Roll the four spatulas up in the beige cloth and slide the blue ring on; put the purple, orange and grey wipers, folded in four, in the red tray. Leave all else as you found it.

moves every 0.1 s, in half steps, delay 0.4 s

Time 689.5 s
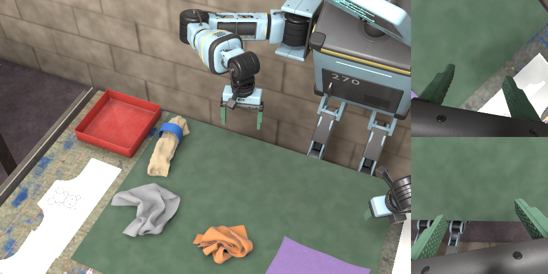C549 R522795516498599487402500518098e486756590 L614807442495595531599500517069e688763455

R525508430496466499500 L492496473499476499500
R525508430496466499492 L492496473496476499496
R526508428496466499500 L493496472496476499500
R526506428496468499493e522496441 L492496471499476499495
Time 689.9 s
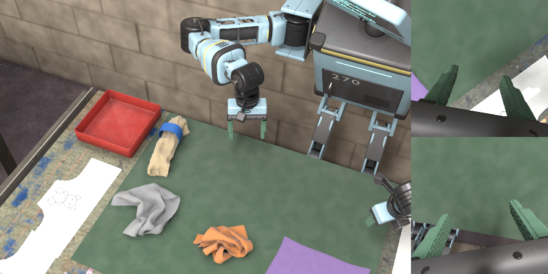C549 R526797503501599486400501498078e487756579 L613807436491595529595499532056e687762455

R526508428496468499500 L492498471499474499500
R526508428496466499493 L493498472499476499496
R525508430497466497500 L493496472499476499500
R525506430496468499493 L492496471497476500495
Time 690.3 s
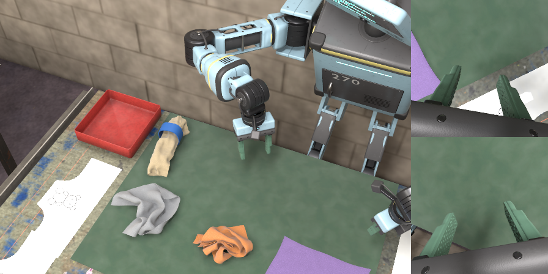C549 R532798487506599484404502472063e491757565 L611806430487596525587499549047e685762455

R526508431496468499500 L492496471497476500500
R525508430496466499493 L492496471497476497496e487488502
R525508430496468499500 L493496472497476497500
R526508428496468499492 L493496472499476499496
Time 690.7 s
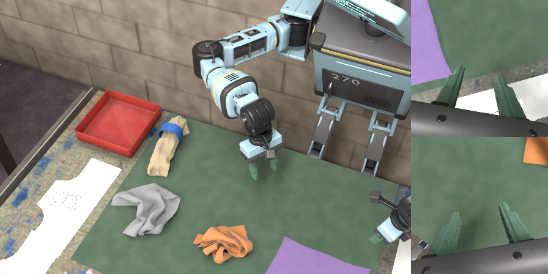C549 R538800471512598485415503448049e497758551 L610805424483596522576499565038e683761455

R525508430496468499500 L493498472499476499500
R525508430496466499493 L492496471497476500495
R525508433496468499500 L493496472497476500500
R523506437494470500500 L495496473499478499500
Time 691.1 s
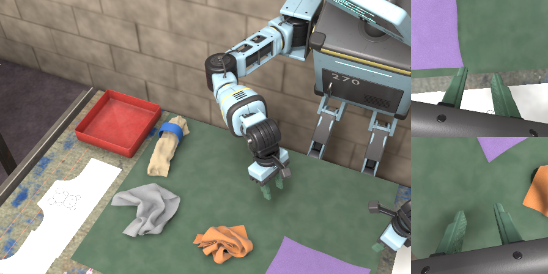C549 R543802456517598486431502428034e507759537 L608804417481597517563499578030e680759455

R514504458496480502500 L497498483499486499500
hold
hold
hold
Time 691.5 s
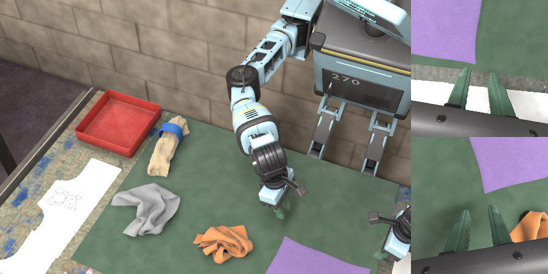C549 R549804441521597489451501413026e523760524 L607803411478597512547500588025e677759456

hold
R501500499
R501510496501500501500 L499510499499500499500
R503534491503500506500 L491534497496500493500
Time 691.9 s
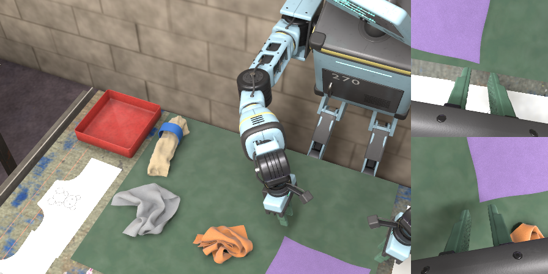C549 R550804437521597489457500410026e531760519 L606803410478597511544500590025e675758456

R502554489504500507500 L487554496495500487500
R502562486505500510500 L484560496494500486500
R502560486505500510500 L486558495493500488500e468514505
R504554487503500508500 L487554496493500488500
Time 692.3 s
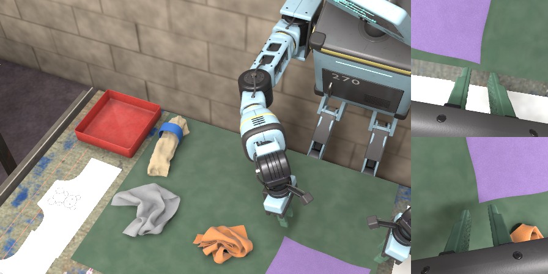C549 R550806436520597490457500410026e532760519 L606805410479597510544500590025e675759456

R504550487503500508500 L490548496494500489500
R501536493 L491536497496500493500
R503520497 L499522499
R497514500 L500512500
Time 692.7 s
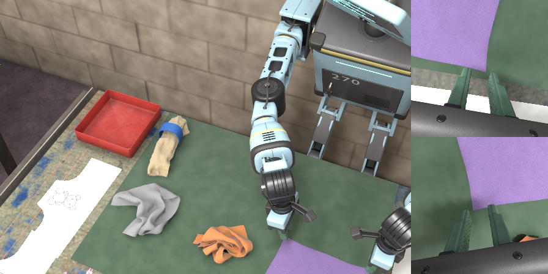C549 R551819433514599494457500410026e541765515 L603818409489599505544500590025e668763457

R500514500 L500512500
R500514500 L500512500
R501512499 L500512500
R500508500
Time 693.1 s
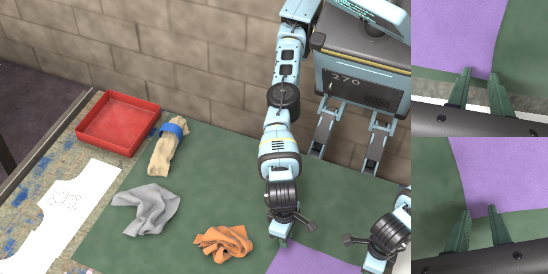C549 R551825432511599495457500410026e552767512 L601825408494600503544500590025e663766458

L500502500
hold
hold
R500504500 L500502500
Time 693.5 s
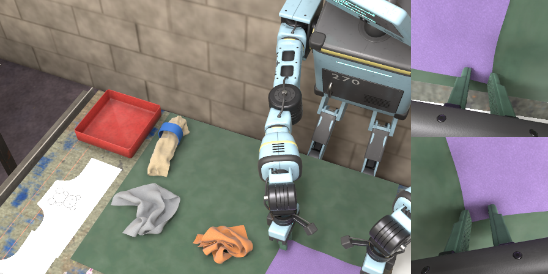C549 R551828432511599495457500410026e553769512 L601827408494600503544501590025e663767458

R500506500 L500504500
R500508500 L500506500
R500510500 L500506500
hold
hold
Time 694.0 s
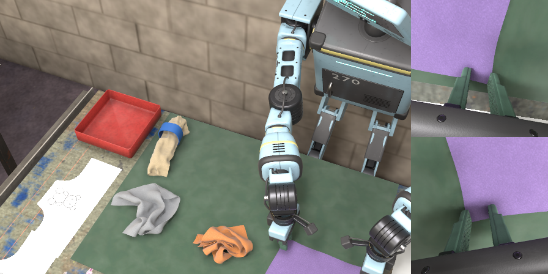C549 R551828432511599494457500410026e554769512 L601827408494600502544501590025e663768458

R501508501501500501495e489504500 L500506500501500499495
R501506501501502501490e477504504 L500506500501500499490
hold
R501506501501500499500 L500506500
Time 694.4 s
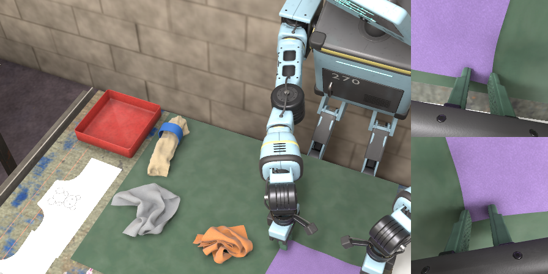C549 R551828432511599494457499410026e555769511 L601828408493600502544501590025e663768458

hold
R501506501501500499497 L500506500503500500497
R500506500501500499496 L499506499501500501508
Re494502503 L500506500500500500500
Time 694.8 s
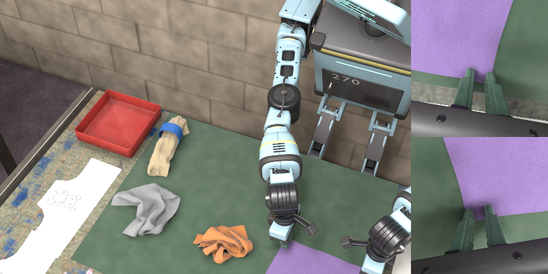C549 R551828432510599494456499410017e552769512 L601828408494600502544501590016e663768458

Re486504503
R499506501e492504506
Re499502504
hold
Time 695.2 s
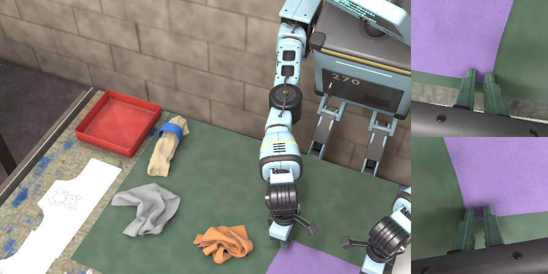C549 R551828432510599495456500410013e554769512 L601828408494600503544500590013e662768458

R500506500500500500503
R500506500500500500497 L500506500501500499496
L499506499
R499506501501500499494
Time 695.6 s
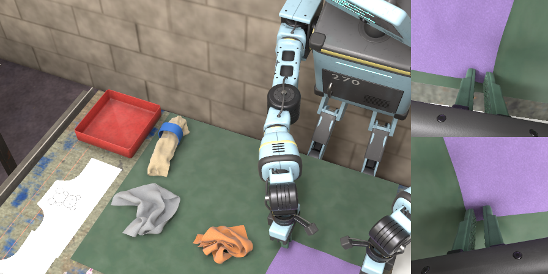C549 R551828432511599495456500410013e552769512 L601828408494600502544501590014e662768458

hold
R500506500500500500510
hold
L500506500500500500497
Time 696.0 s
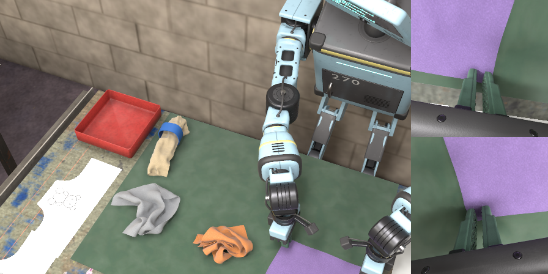C549 R551828432510599494456499410010e551769512 L601828408494600503544500590010e662768458

R500506500501500499497
L501506499501500501505
hold
R500506500500500500503 L500506500
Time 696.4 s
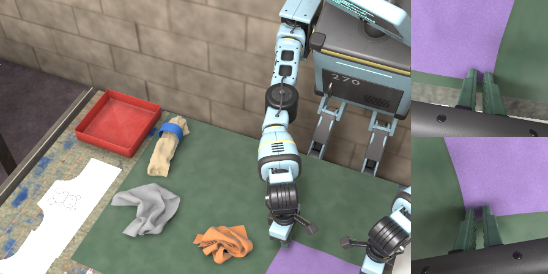C549 R551828432510599494456499410011e550769512 L601828408494600503544500590010e661768458

R500506500500500500497 L500506500500500500497
R500506500500500500497 L499506499
R500506500500500500507
L500506500501500499506
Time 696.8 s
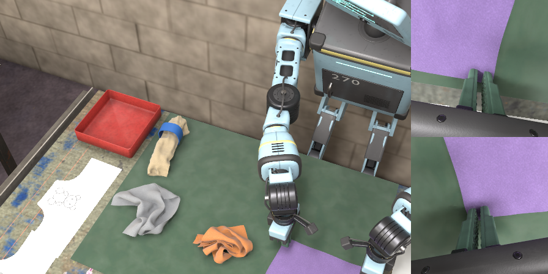C549 R551828432511599495457500410006e551769512 L601828408493600503544500590008e662768458

hold
hold
R500506500501500499495 L499506499500500500495
hold
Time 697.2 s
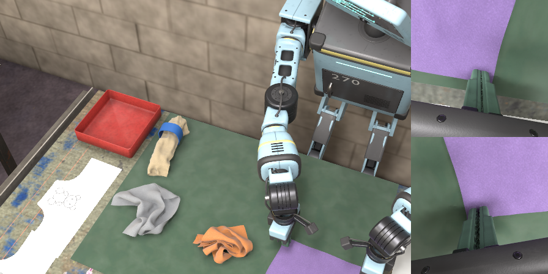C549 R551828432511599494457499410004e550769512 L601828408493600503544501590000e662768458

hold
hold
hold
hold
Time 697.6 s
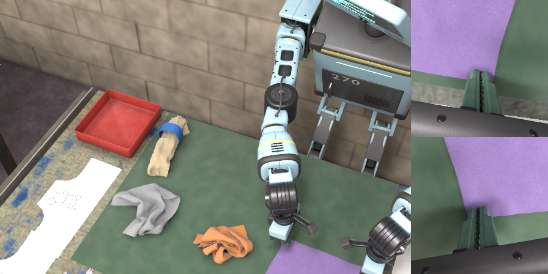C549 R551828432511599494457500410000e550769512 L601828408494600503544500590000e661768458

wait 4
R500500500 L500500500
R501494501 L501492501
R501488501 L502486504
R502482504 L502482507
R506472514 L508474515e527480495
R512462522 L514464524e536472490
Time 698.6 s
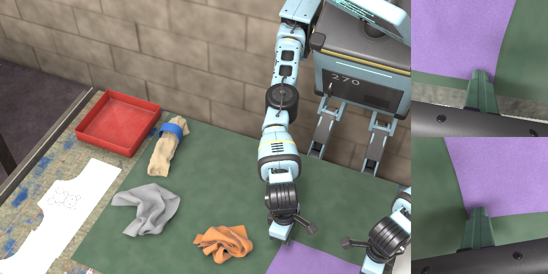C549 R551828433511599495457500410000e550769512 L601828408494600503544500590000e661768458

R512458528 L515458528
R511462527 L514462526
R508474515 L508476515
L502492504
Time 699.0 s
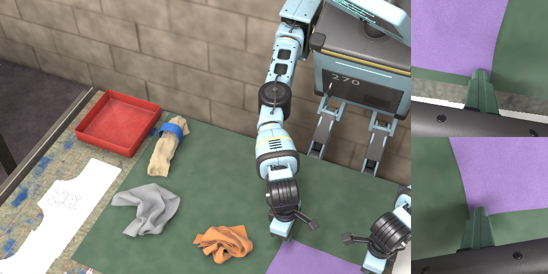C549 R552824434511599495457500410000e543767514 L602824410494600503544500590000e665765457

hold
L500502500
R499500501 L499500501
R497500503 L496500502 B500501500
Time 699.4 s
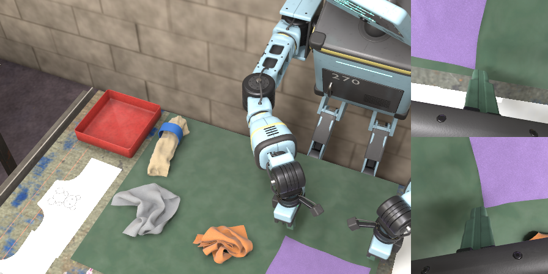C549 R555816439511599494457499410000e534763518 L605816415494600502544501590000e673761456

R490500505 L490500505 B500504500
R486502506 L486502506 B500508500
R483502509 L483502509 B500510500
R480500509 L480500509 B500512500
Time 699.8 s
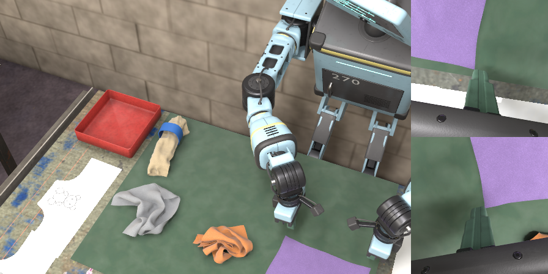C549 R555816439511599495457500410000e534763518 L604816415494600503544500590000e673761456

R476498511 L476500511 B500513500
R478500512 L475500512 B500514500
R475502512 L476500511 B500514500
R479500511 L479500511 B500512500
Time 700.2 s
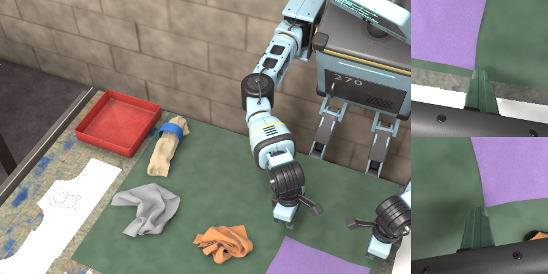C549 R554817439511599495457500410000e533763518 L604816415494600503544500590000e673761455

R480500509 L482500511 B500510500
R485500508 L485500508 B500508500
R487500505 L489500503 B500506500
L494500503
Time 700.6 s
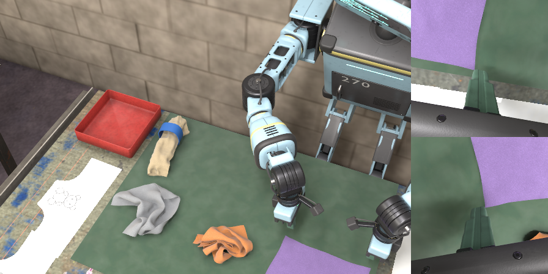C549 R555816439511599495457500410000e534764518 L604816415494600503544500590000e674761453

L499500501
hold
hold
hold
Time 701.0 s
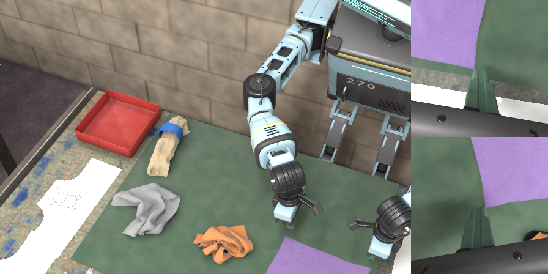C549 R555816439511599495457500410000e535764518 L604816415494600503544500590000e675761452

R498510490502500504514 L495510490499500499514
R494520480504500507527 L488518483498500496527
R492524476504500507500 L485524481498500493500
R492524476503500508518 L487524479497500494525
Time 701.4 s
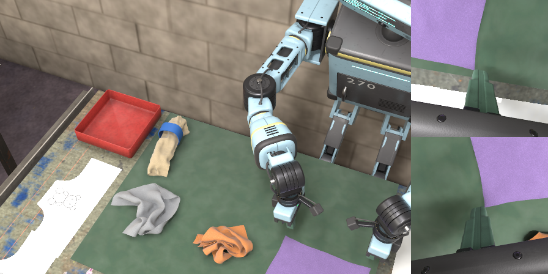C549 R554816439511599495457500410000e535764518 L604816415494600503544500590000e675762452

R494524478503500508500 L487522479497500494500
R494524480503500508500 L488520481497500494500
R495520487 L491518489497500497500
R498514496500500503500 L496516496
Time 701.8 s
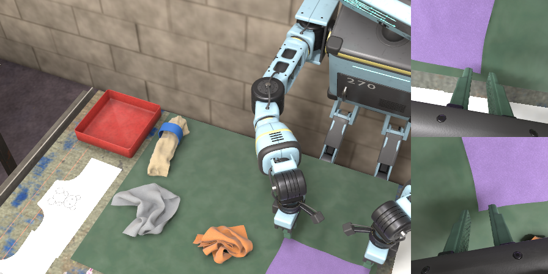C549 R553820435507600497457501410027e542765514 L602819412497600502544500590027e669763454

R500512500 L501512499
R500512500 L500512500
R499512499 L500512500
R500514500 L500512500
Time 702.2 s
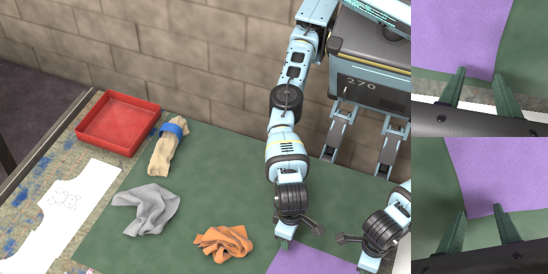C549 R552825431502600499457501410040e554767509 L600824408500600501544500590040e659765457

R500510500 L500510500
R500506500 L500508500
R500506500 L500506500
R500508500 L500506500
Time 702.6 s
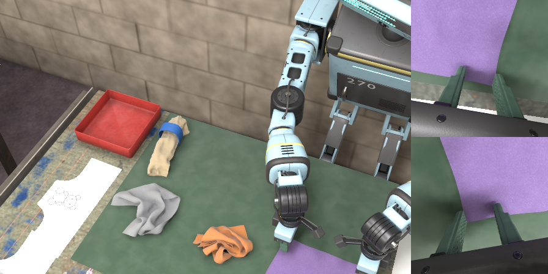C549 R552827431502600499457500410040e554768509 L600826408500600500544500590040e659767458

hold
hold
R500508500501500499497 L500506500501500499497
hold
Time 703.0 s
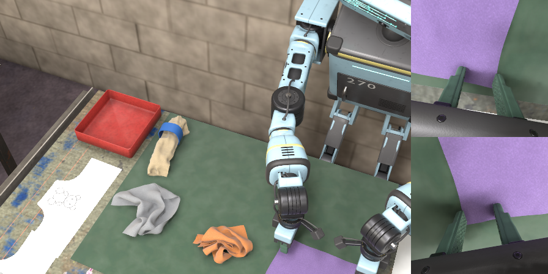C549 R552829431502600499457500410040e554769509 L600828408500600500544500590040e659768458

hold
hold
R501508501500500500497 L500506500500500500497
hold
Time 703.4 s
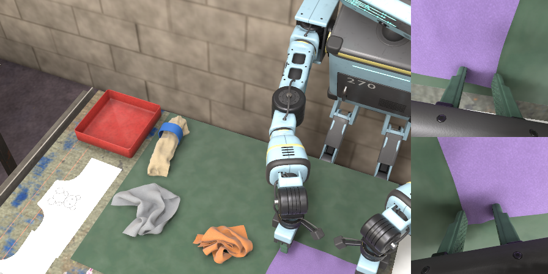C549 R552829431502600499457500410038e555769509 L600828408500600500543500590037e659768458

hold
hold
hold
R500508500501500499497 L500506500503500500497
hold
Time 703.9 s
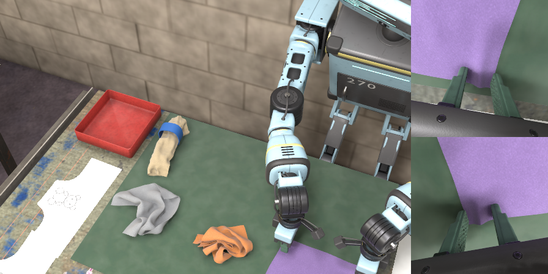C549 R552829431501600498457499410035e554769509 L600828408500600499543501590034e659768458

hold
hold
R501508501501500499497 L501506501500500500497
hold
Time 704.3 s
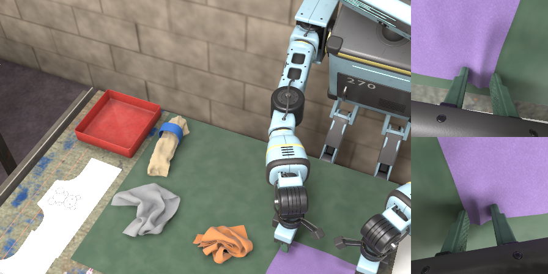C549 R552829431501600499457499410032e554769509 L600828408500600500543500590031e659768458

L500506500501500499500
hold
hold
hold
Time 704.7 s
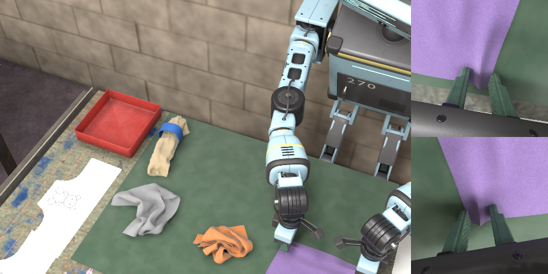C549 R552829431502600499457499410029e554769509 L600828408499600499543501590028e659768458

R501508501503500500497 L501506501500500500497
R501508501501500499497
L500506500
hold
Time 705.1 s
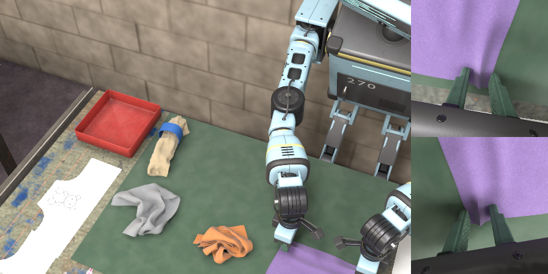C549 R552829431502600499457499410029e554769509 L600828408500600500543500590028e659768458

hold
hold
R501508501503500500495 L500506500501500499496
hold
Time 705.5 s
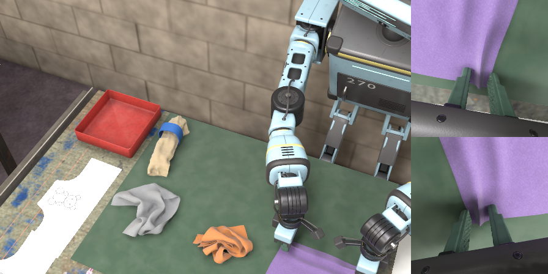C549 R552829431502600499457499410026e554769509 L600828408500600499543501590025e659768458

hold
hold
R500508503500500500497 L501506501500500500496
hold
hold
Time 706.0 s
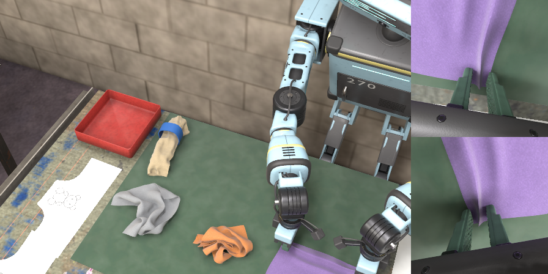C549 R552829431501600499457500410022e556769509 L600828408500600500543500590021e659768458

R500508500501502499500
R500508500501502499496 L500506500503500500496
R500508500501500499500
hold
